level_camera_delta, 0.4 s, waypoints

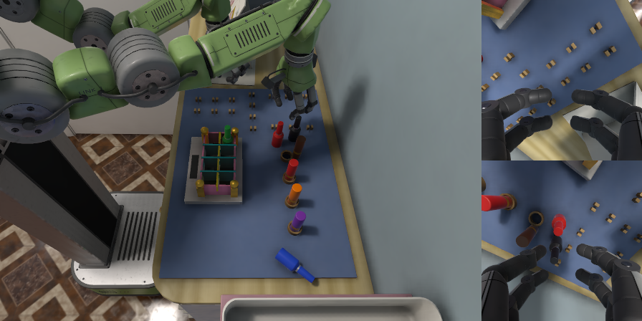R 144 543 535, 8 100 5, -55 0 83, 37, tips 18 -27 147, 18 27 147, -18 26 147, -18 -26 147. L -22 571 677, 14 99 0, -76 11 64, 21, tips 18 18 130, 18 -19 131, -18 -19 131, -18 19 131. Base. Camera 1570, 2 83 55, 100 -2 0

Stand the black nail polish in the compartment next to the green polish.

R543515511502508496501t500499500i500500500m500499500r500501500 L500500500500500500501t500500500i500500500m500500500r500500500 B500500500
